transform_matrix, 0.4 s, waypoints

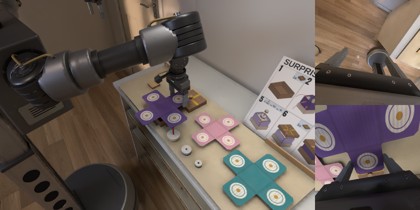R 527 -289 71, 0 0 -100, 18 98 0, 85. L 564 386 297, 0 0 -100, 0 -100 0, 110. Camera 27 -799 693, 44 59 -67, 74 -66 -10
right matrix: -0.984 0.178 0.002 0.527 0.178 0.984 0.001 -0.289 -0.002 0.002 -1.000 0.071; gripper: 0.085
left matrix: 1.000 0.000 0.000 0.564 0.000 -1.000 0.000 0.386 0.000 0.000 -1.000 0.297; gripper: 0.110

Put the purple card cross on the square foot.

right matrix: -0.984 0.178 0.001 0.526 0.178 0.984 -0.001 -0.290 -0.001 -0.001 -1.000 0.056; gripper: 0.076
